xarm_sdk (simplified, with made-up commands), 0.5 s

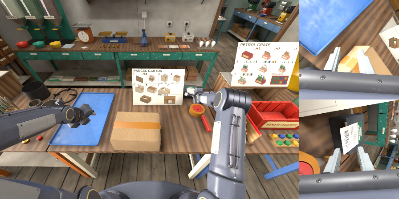R 762 -353 947, 81 -12 -58, 57 -8 82, 35. L 451 319 1065, 57 -1 -82, 58 -70 41, 35. Base. Head 0 45. Camera 55 0 1594, 71 0 -71, 0 -100 0
right.set_servo_cartesian([761.7, -353.0, 947.0, 125.2, 0.1, 81.8])
right.set_gripper_position(269)
left.set_servo_cartesian([451.2, 318.7, 1065.3, 153.3, -23.2, 50.6])
left.set_gripper_position(270)
base.move(0.0, 0.0, 0.0)
head.move(0.0, 45.0)

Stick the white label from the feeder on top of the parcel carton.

right.set_servo_cartesian([771.7, -355.2, 926.1, 125.2, 0.1, 82.5])
left.set_servo_cartesian([450.6, 319.1, 1065.4, 153.3, -23.2, 50.6])
